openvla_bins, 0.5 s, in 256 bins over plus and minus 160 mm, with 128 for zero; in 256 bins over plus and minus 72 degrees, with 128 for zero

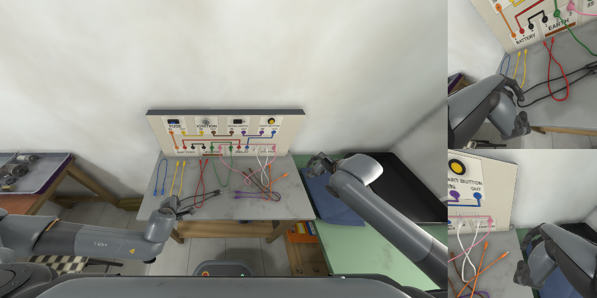R 352 91 627, -35 52 78, 56 -55 62, 11, tips 18 27 107, 26 65 109, 6 44 75, -13 40 67. L -195 271 651, 13 65 75, 48 62 -62, 10, tips 17 -28 107, 26 -65 109, 6 -44 75, -13 -40 67. Base. Head 0 49. Camera 700, 0 -66 -75

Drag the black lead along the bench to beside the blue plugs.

128 128 128 128 128 128 29 128 128 128 128 128 128 128 128 128 128 128 128 118 136 153 128 129 129 16 128 126 127 128 130 128 128 128 128 128 128 128 128 128 128 128 128
